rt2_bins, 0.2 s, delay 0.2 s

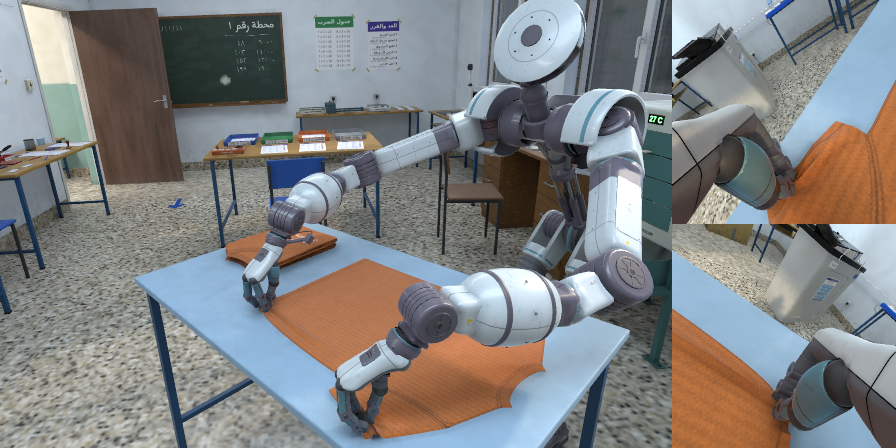R 968 -154 21, -1 -1 -100, 97 26 -2, 0, tips 22 48 154, 31 64 155, 4 59 152. L 954 353 22, 0 1 -100, -96 28 0, 0, tips 20 -46 154, 30 -63 155, 5 -60 154. Base. Camera 1302 953 666, -43 -84 -34, -88 47 -4

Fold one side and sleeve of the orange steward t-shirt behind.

0 128 128 129 129 126 126 255 128 128 128 128 128 128 128 128 128 128 128 132 127 128 128 254 128 128 128 128 128 128 128 128 128 128 128 128
